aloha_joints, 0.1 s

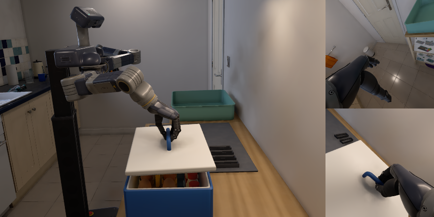R joints 95 93 -79 44 113 -76 -52, 349 -713 257, 0 0 -100, 100 -1 0, 0, tips 16 42 123, 21 53 125, 4 48 124, -12 53 120, -26 55 109. L joints 42 98 80 99 -62 -102 -90, 162 626 274, 0 0 -100, -71 -71 0, 96, tips 15 12 123, 21 -106 124, 4 -106 125, -13 -107 122, -28 -104 102. Torso joints 641. Base. Camera 200 -1626 612, 14 95 -27, 99 -16 -4
[0.725, 1.702, 1.390, 1.734, -1.077, -1.775, -1.575, 1.00, 0.015, 0.012, 0.123, 0.021, -0.106, 0.124, 0.004, -0.106, 0.125, -0.013, -0.107, 0.122, -0.028, -0.104, 0.102, 1.660, 1.619, -1.375, 0.763, 1.972, -1.329, -0.909, 0.00, 0.016, 0.042, 0.123, 0.021, 0.053, 0.125, 0.004, 0.048, 0.124, -0.012, 0.053, 0.120, -0.026, 0.055, 0.109, 0.641, 0.000, 0.000, 0.000]

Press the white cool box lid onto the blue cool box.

[0.727, 1.701, 1.391, 1.732, -1.077, -1.774, -1.575, 1.00, 0.015, 0.012, 0.123, 0.021, -0.106, 0.124, 0.004, -0.106, 0.125, -0.013, -0.107, 0.122, -0.028, -0.104, 0.102, 1.677, 1.598, -1.385, 0.776, 1.940, -1.275, -0.868, 0.00, 0.016, 0.064, 0.113, 0.020, 0.037, 0.118, 0.004, 0.045, 0.122, -0.012, 0.051, 0.120, -0.026, 0.052, 0.108, 0.641, 0.000, 0.000, 0.000]
